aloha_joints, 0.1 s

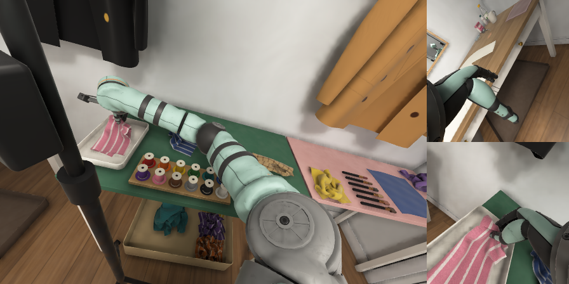R joints 73 53 -40 74 66 -103 120, 720 -347 75, 16 11 -98, 55 -83 0, 0, tips 15 38 103, 18 51 104, 4 47 106. L joints 90 63 -56 95 87 -97 90, 666 220 168, 0 0 -100, -99 -16 0, 81, tips 13 10 103, 18 -89 104, 3 -89 105. Torso joints 113. Base. Head -55 30. Camera 212 -75 501, 31 -71 -63, -78 -57 26
[1.568, 1.100, -0.969, 1.655, 1.522, -1.693, 1.573, 1.00, 0.013, 0.010, 0.103, 0.018, -0.089, 0.104, 0.003, -0.089, 0.105, 1.276, 0.931, -0.694, 1.293, 1.147, -1.792, 2.096, 0.00, 0.015, 0.038, 0.103, 0.018, 0.051, 0.104, 0.004, 0.047, 0.106, 0.113, 0.000, 0.000, 0.000, -0.961, 0.522]

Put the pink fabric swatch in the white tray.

[1.568, 1.100, -0.969, 1.655, 1.522, -1.693, 1.573, 1.00, 0.013, 0.010, 0.103, 0.018, -0.089, 0.104, 0.003, -0.089, 0.105, 1.279, 0.914, -0.704, 1.242, 1.119, -1.755, 2.065, 0.00, 0.015, 0.056, 0.094, 0.017, 0.042, 0.101, 0.004, 0.038, 0.101, 0.113, 0.000, 0.000, 0.000, -0.961, 0.523]
